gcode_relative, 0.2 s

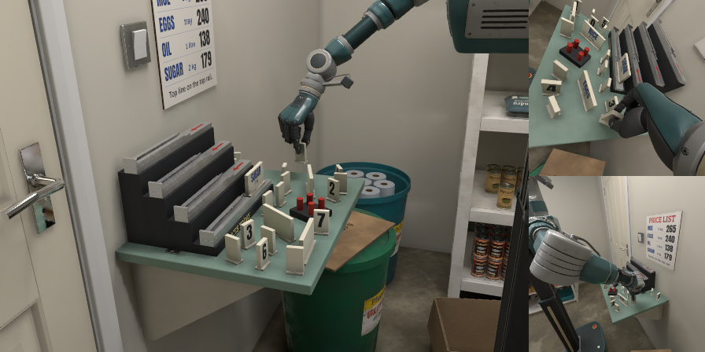R 437 -303 887, -1 -2 -100, 49 87 -2, 0, tips 15 35 124, 17 54 126, 6 43 69, -10 40 62, -21 39 56. Base. Camera 128 951 1331, 29 -88 -37, -95 -30 -4

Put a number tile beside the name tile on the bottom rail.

G91 G1 X8.6 Y12.7 Z12.2 A0.7 B-0.5 C-8.8 S0.0
M100 (middle) 0.0 0.1 -1.8
M100 (ring) 0.1 0.3 -2.7
M100 (little) -0.6 0.0 -1.6
